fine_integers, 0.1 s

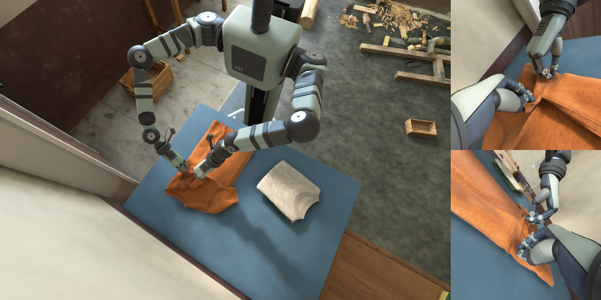R 560 -71 846, 8 30 -95, 20 93 31, 0, tips 13 35 104, 18 46 105, 3 45 105, -10 41 102. L 545 12 874, -1 -17 -99, -94 34 -5, 0, tips 13 -52 96, 18 -38 102, 5 -45 104, -11 -41 102. Base. Camera 690 267 1748, -30 -23 -93, -51 86 -5
56048,-7099,84603,3256,30416,4766,0,1322,3475,10370,1754,4615,10471,340,4517,10541,-1034,4090,10245,54497,1166,87381,17267,-24859,2056,0,1260,-5173,9563,1788,-3802,10152,496,-4464,10435,-1050,-4104,10200,0,0,0

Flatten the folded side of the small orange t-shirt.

56071,-7106,84517,3258,30418,4771,33,1229,3273,10345,1756,4620,10473,339,4527,10548,-1030,4073,10240,54514,1831,87909,16825,-25188,2292,31,1710,-6547,8550,1597,-2662,9513,447,-3515,9947,-1050,-4097,10200,7,4,-2
